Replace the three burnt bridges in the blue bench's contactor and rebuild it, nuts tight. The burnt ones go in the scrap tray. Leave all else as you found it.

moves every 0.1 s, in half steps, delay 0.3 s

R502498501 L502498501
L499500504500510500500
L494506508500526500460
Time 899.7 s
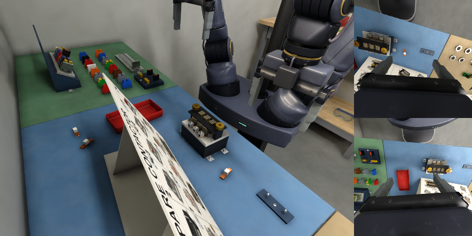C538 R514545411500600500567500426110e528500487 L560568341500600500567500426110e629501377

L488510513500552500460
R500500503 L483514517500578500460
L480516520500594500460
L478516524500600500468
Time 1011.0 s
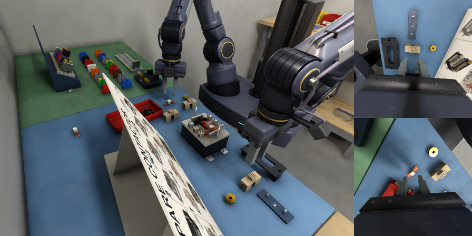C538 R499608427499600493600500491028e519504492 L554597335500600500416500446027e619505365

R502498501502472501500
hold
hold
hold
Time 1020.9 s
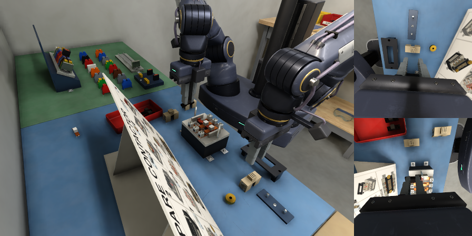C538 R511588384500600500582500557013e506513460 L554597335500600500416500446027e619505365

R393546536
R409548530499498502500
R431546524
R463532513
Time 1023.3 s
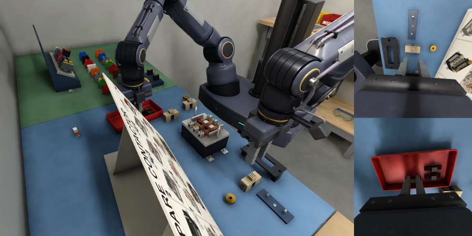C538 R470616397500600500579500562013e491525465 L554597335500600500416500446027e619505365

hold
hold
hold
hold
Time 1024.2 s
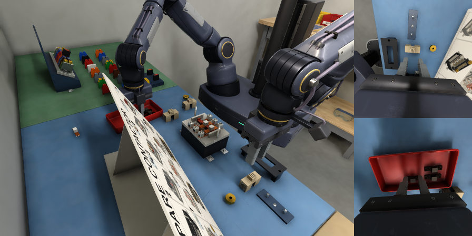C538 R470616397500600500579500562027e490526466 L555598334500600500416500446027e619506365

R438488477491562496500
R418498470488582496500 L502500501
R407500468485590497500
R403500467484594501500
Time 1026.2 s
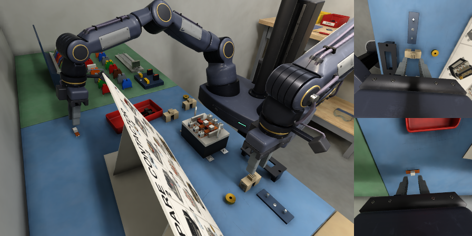C538 R423610380482597485562499422027e486542446 L556604333500600500416500446031e618507363

R500514500499500502483 L503514502500500500482
R502506501 L503506502
L502502501
R500500500
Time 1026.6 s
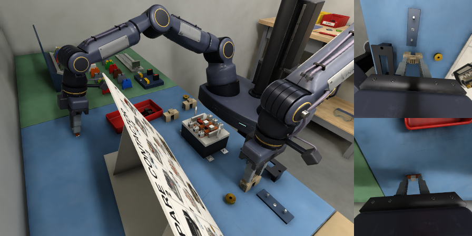C538 R422617379482597485562500421027e485545445 L556612332500600500416500445031e615509360

L499500502
hold
L502500501499500502495
L502500501
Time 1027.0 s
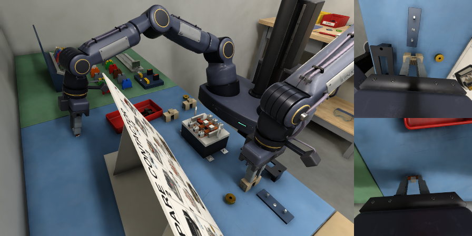C538 R421618379481597485562500421027e485546445 L556613332500600500416500445017e615509360

R503498502
hold
hold
R502498501500500500496
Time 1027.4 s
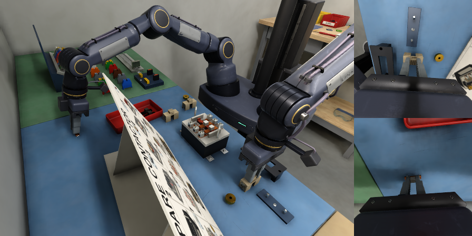C538 R421618379481597485562500421013e485546445 L556613333500600500416500445017e615509360

hold
R502496501
R502486501
R507472500500496500500
R530454499500484500500e506472519
R556438501500470500500
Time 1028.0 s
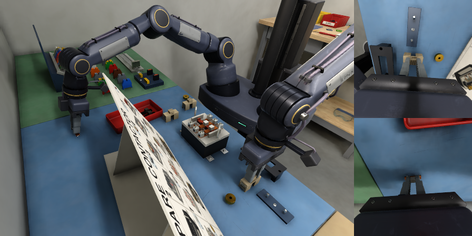C538 R422618379481597485562500421013e485546445 L556613333500600500416500445017e615509360

R585428502500456500500
R610426498500442500500
R620426498500436500500
R620430501501436498500
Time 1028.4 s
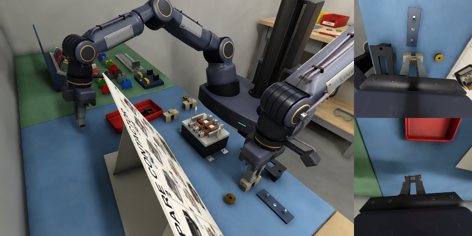C538 R430607379483597482574500432013e487539449 L556613333500600500416500445017e615509360

R623438500501434498500
R623452500501436498500
R622474499500436500500
R622490499500436500500
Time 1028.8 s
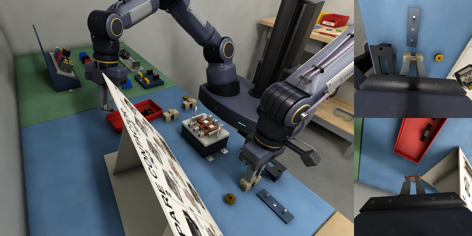C538 R455592379493597476596500473013e494523460 L556613333500600500416500445017e615509360

R622496502501434498500
R619498502501438498500e501496508
R619500502500448497500
R616500503498462499500
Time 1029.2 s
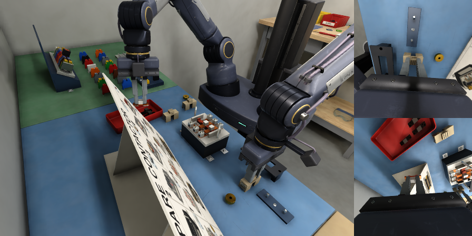C538 R481587379504597476598501521013e499517467 L556613333500600500416500445017e615509360

R616502503500480500500
R615510501
R590528501
R568544502
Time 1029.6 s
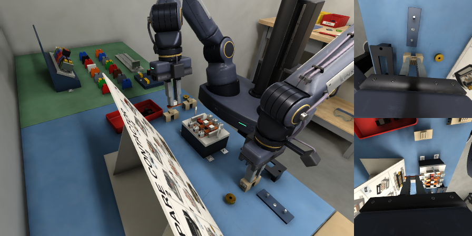C538 R507588379513597479584501554013e501515468 L556613333500600500416500445017e615509360

R536542501
R513530502
R502514501
hold
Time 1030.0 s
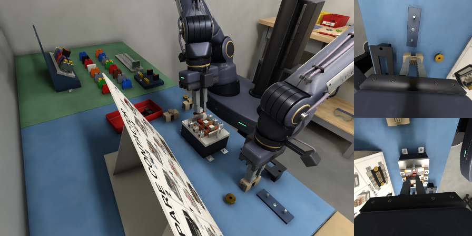C538 R525595379513597480584500554013e505512465 L556613332500600500416500445017e615509360

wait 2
R502500501
R500502503
R500504503
R500504503
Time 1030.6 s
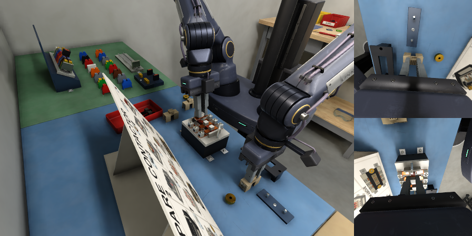C538 R526598379513597480584500554013e505513463 L556613332500600500416500445017e615509360

R502506501
R502508501
R502508501
R499508502
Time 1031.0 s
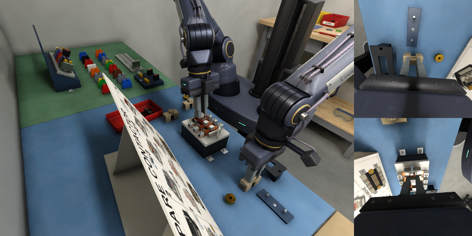C538 R526599379513597480584500554013e505513463 L556613332500600500416500445017e615509360

R499508502
R500508503
R502506501
hold
